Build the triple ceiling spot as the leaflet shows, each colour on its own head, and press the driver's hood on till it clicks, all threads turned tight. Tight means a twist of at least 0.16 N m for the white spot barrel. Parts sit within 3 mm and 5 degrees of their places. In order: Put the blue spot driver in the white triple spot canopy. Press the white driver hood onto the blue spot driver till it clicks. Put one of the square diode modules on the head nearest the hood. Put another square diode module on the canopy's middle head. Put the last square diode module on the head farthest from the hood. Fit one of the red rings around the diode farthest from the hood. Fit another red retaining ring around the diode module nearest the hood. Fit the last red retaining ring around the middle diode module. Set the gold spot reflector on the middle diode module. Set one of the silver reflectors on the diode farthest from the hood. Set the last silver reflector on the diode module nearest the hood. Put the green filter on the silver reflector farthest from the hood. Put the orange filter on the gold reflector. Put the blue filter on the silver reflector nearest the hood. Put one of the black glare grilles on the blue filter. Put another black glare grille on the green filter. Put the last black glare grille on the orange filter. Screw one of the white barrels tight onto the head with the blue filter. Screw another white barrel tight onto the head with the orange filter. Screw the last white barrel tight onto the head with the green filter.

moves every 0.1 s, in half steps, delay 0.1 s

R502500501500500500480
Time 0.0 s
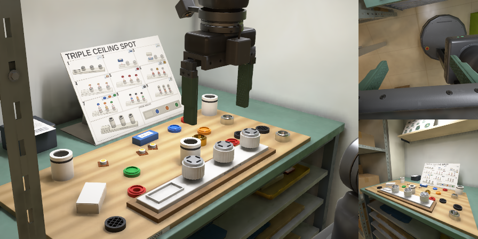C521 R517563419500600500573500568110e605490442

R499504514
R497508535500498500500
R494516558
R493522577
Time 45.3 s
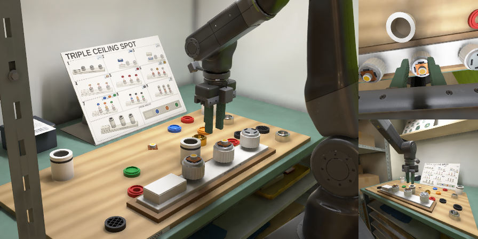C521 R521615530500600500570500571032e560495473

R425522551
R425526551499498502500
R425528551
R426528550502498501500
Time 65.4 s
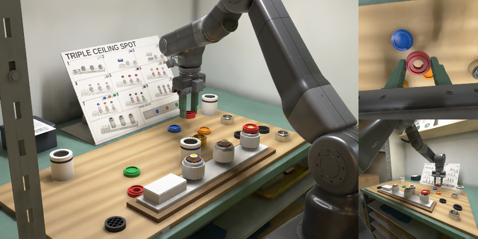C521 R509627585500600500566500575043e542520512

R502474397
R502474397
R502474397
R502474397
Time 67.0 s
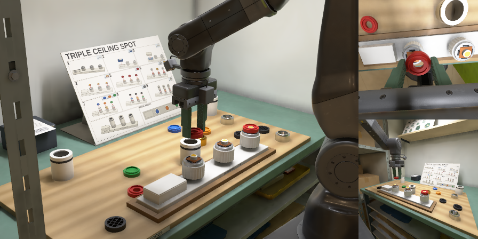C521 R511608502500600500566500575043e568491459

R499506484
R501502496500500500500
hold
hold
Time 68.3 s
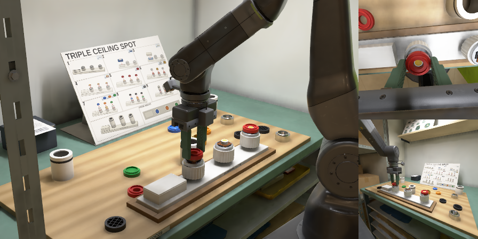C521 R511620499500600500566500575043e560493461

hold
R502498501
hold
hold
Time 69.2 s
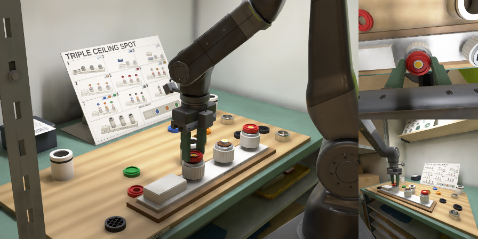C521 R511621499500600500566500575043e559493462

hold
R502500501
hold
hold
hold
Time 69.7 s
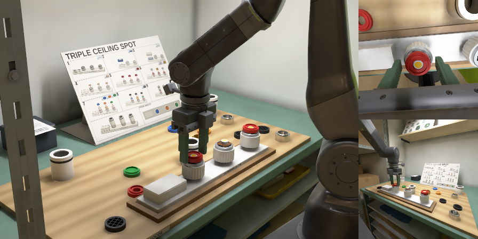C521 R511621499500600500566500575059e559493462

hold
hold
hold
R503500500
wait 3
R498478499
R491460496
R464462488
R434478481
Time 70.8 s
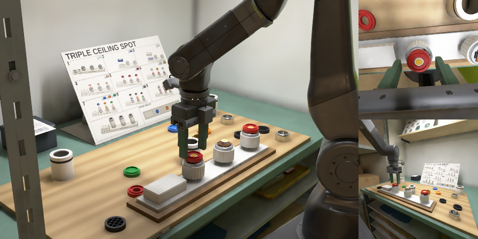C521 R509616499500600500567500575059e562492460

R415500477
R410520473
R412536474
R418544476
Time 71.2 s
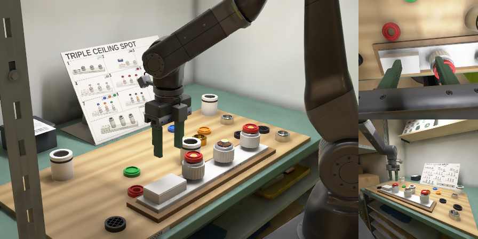C521 R491617493501600500566499575059e548497461

R436550482
R458552486
R478546493
R494534498
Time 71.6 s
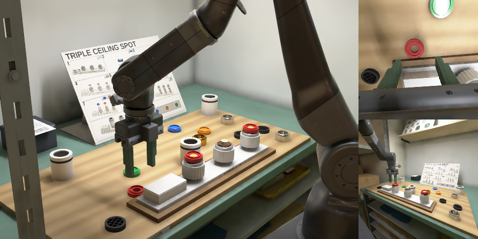C521 R478628490501600500566499575059e534503461

R503518500
hold
R503500500
hold
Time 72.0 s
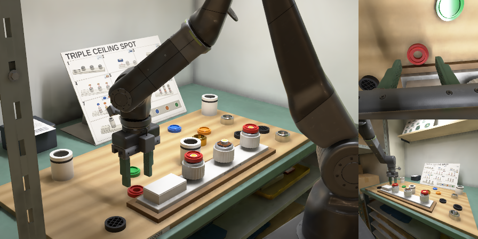C521 R477632490500600500566500575059e532504462

R502502501
R500512500
R499526502
R499530502
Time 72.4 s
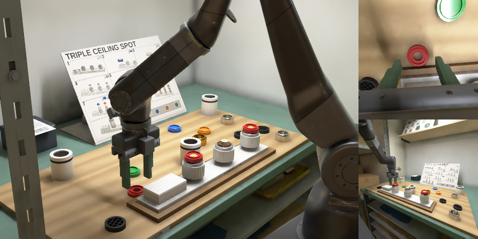C521 R477634490500600500566500575059e531505462

R500526503
R502520501
R502512501500500500474
R503506500
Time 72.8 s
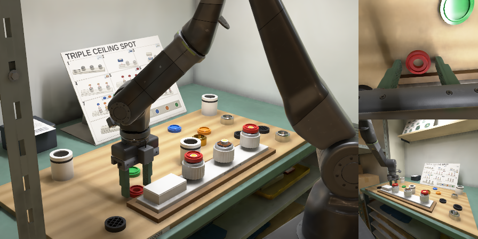C521 R477640490500600500566500575059e527508463

R503502500
hold
hold
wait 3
R503478500
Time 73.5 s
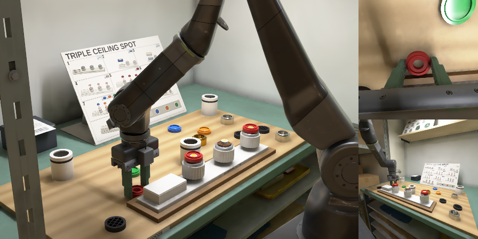C521 R477641490501600500566500575043e526508463

R504456501
R514434505
R523422512
R542422524
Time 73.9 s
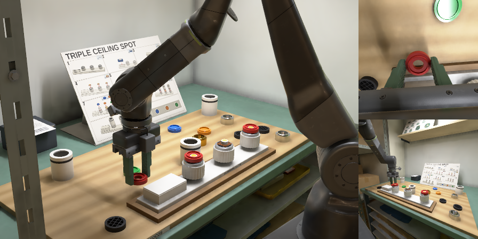C521 R479628491500600500566500575043e536502462

R559430534
R572444541
R578458546
R581468548
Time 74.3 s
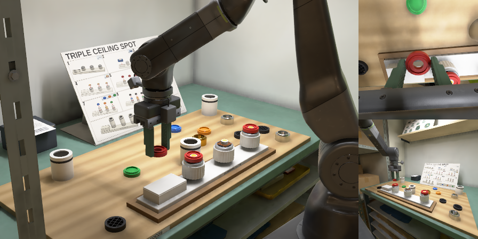C521 R493615500500600500566500575043e552495463

R584474548
R586478549
R586480552
R586482552
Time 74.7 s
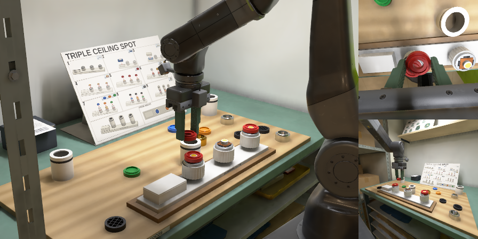C521 R509611509500600500566500575043e562493463

R583484549
R575488543
R564492538
R545502526
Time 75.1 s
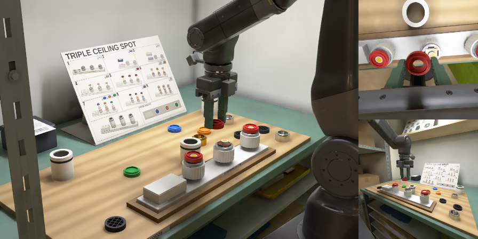C521 R528607520500600500566500575043e572491463

R528510516
R514508508
hold
hold
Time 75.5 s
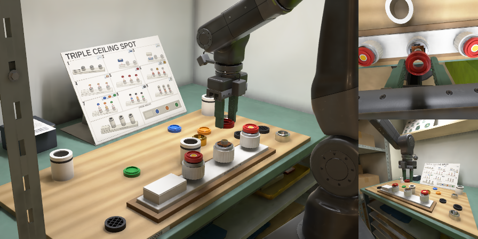C521 R532609523500600500566500575043e572491464

hold
R500518500
R500536500
R498542499
R500536497
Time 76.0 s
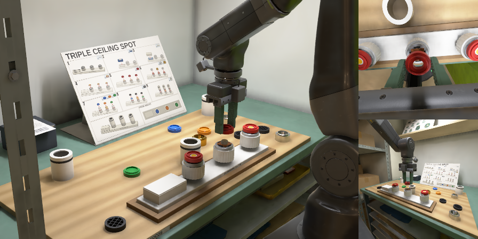C521 R532614523501600500566500575043e569492466

R501526498
R503518500
R501514498
R500510500
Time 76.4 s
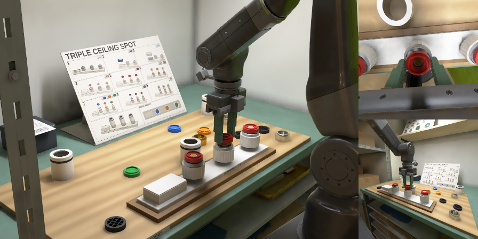C521 R532620523500600500566500575043e565493470

R500504500
hold
hold
R501502498
R500504500500500500516
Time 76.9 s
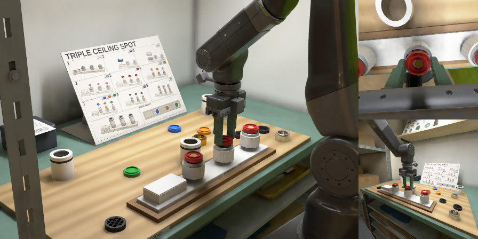C521 R532621523500600500566500575043e565493470

R500504500
hold
hold
R501500498
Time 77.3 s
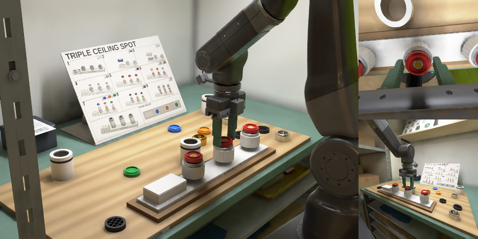C521 R532621523500600500566500575059e564493471

hold
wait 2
R502480501
R498462509
R489462532
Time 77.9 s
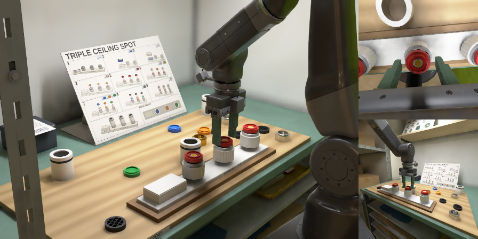C521 R531617524500600500566500575059e566493469

R480474557
R473494577
R472508584
R472518584
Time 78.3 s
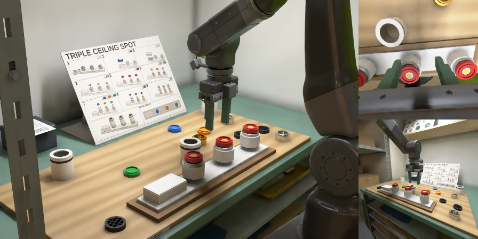C521 R527615536501600500566500575059e563495475

R472522584502500501500
R472528581
R474530578
R478534566
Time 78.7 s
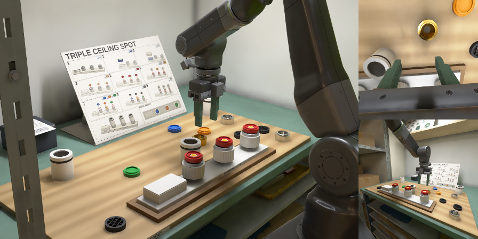C521 R520621557500600500566500575059e551504493

R485536551
R490532530
R496526512
R500516500
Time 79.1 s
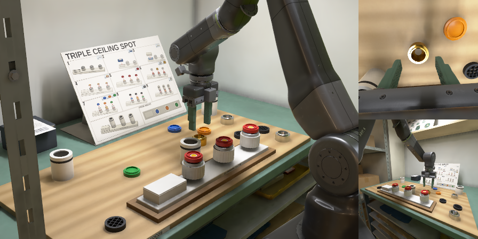C521 R517629565500600500566500575059e547510501

hold
hold
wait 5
R501516498
R501532498
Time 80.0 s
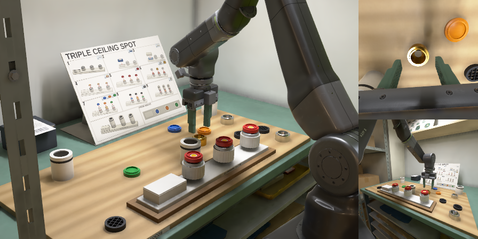C521 R517630565500600500566500575059e546510502

R501538498
R501532498
R502524497
R500516497500500500474
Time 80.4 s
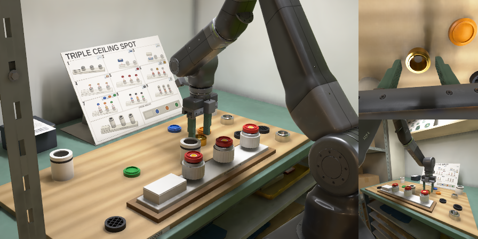C521 R517638565500600500566500575059e544514505

R500508497
hold
R501500498
hold
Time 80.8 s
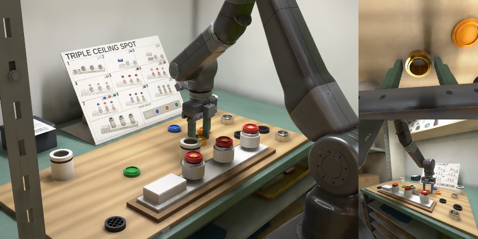C521 R517639565500600500566500575044e543514505

hold
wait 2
R504480495
R505460486
R512446467
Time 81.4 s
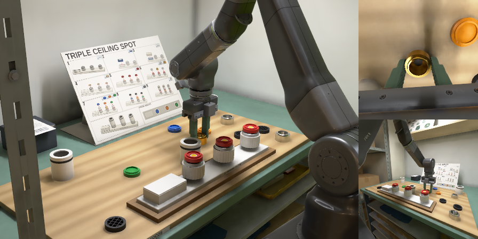C521 R518637564500600500566500575043e544513504

R518442446
R523442432
R525444426
R527448423
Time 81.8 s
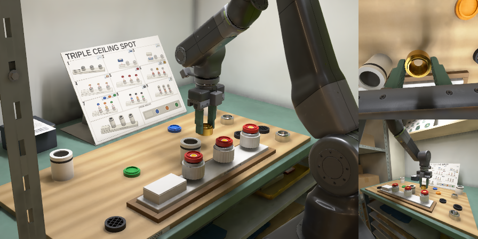C521 R522625552500600500566500575043e551504493

R527450420
R527450420
R527452423
R525460429
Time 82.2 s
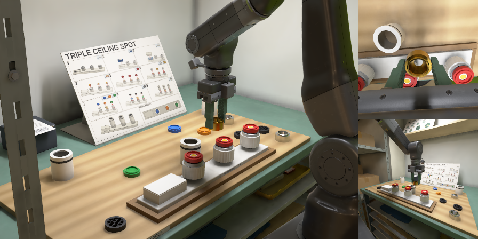C521 R528612533500600500566500575043e564494473

R520470440
R515484456
R510496470
R505502486
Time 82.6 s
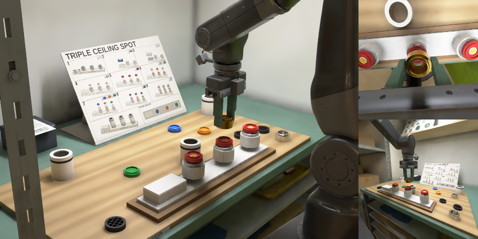C521 R531608523500600500566500575043e571491465

hold
R500500500
hold
R501502498
R501514498
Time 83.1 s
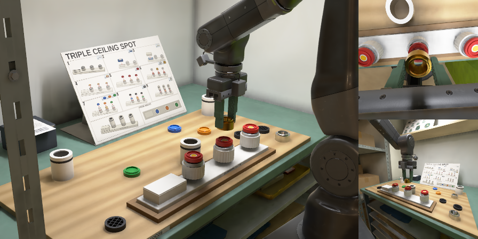C521 R532609522500600500566500575043e572491464

R500528500
R500534500
R500530500
R500522500
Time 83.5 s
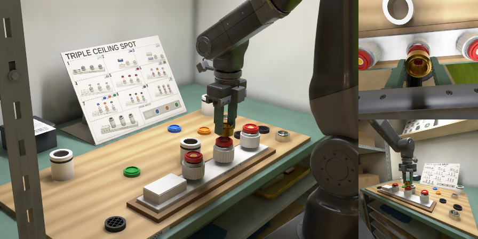C521 R532614522500600500566500575043e569492466

R501516498502500501516
R501508498
R501502498
hold
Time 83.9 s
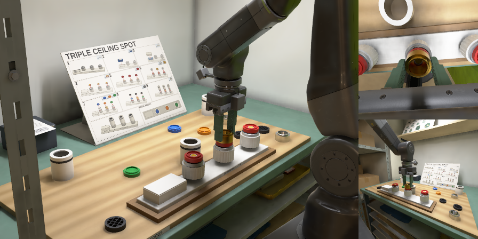C521 R532618522500600500566500575043e567493468

hold
hold
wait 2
R500478500
R505454504
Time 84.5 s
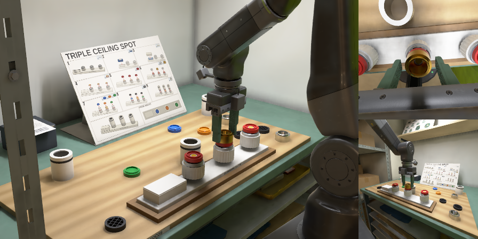C521 R532618522500600500566500575059e568492467

R523440520
R541444538
R559468559
R571494572
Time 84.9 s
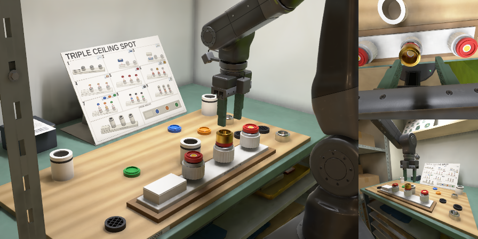C521 R538606529499600501566500575059e574491465

R576514576
R575526573
R574532575
R575534573
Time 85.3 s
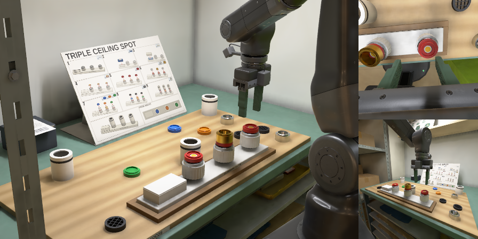C521 R552608543499600500566500575059e573492473

R575534573
R575534573
R574536572
R570538570
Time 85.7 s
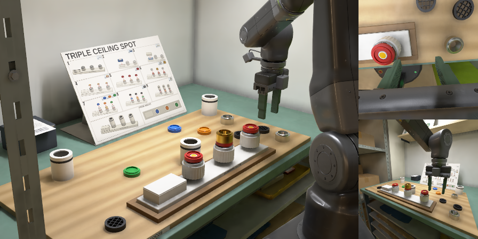C521 R570617561499600500566501575059e574498493

R560542560
R547544547
R529540529
R513534512
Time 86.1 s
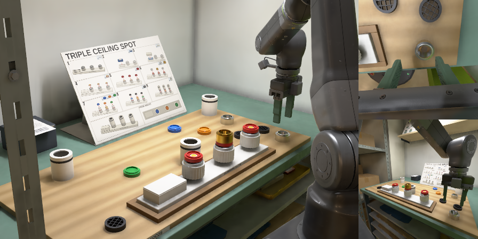C521 R581625573499600500566500575059e577504504

R504520501
hold
R500498497500500500500
hold
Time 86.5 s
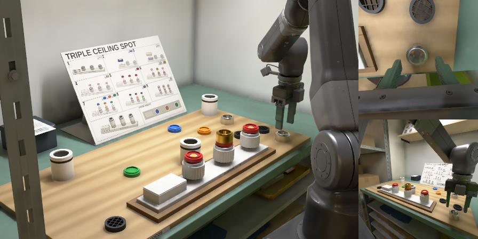C521 R583629574500600500566500575059e577506508

hold
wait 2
R498498496
hold
hold
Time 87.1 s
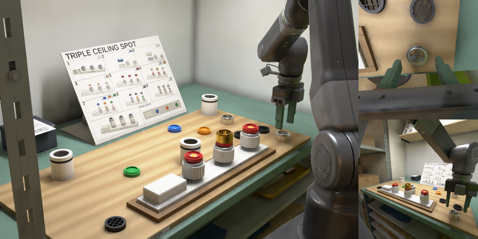C521 R583629574500600500566500575059e577506508

hold
R497516498
R497534498
R497538498
R498532499
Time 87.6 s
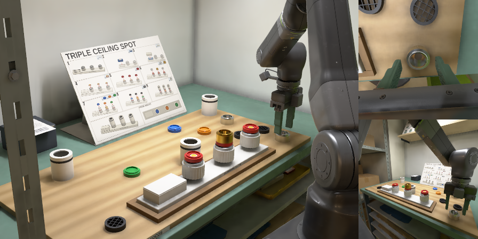C521 R582635574500600500566500575059e576509512

R500524497
R500516497500500500474
R500508497
hold
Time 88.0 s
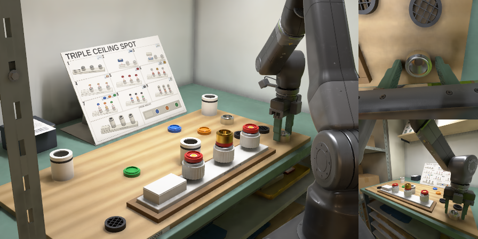C521 R582639574500600500566500575059e576510514

hold
R500498497
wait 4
R500480497
R496458492
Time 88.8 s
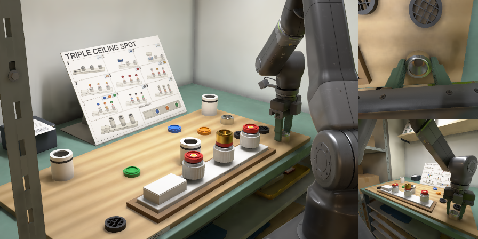C521 R582638574500600500566500575043e576510513

R483442480
R468436469
R457436458
R448442449500500500500
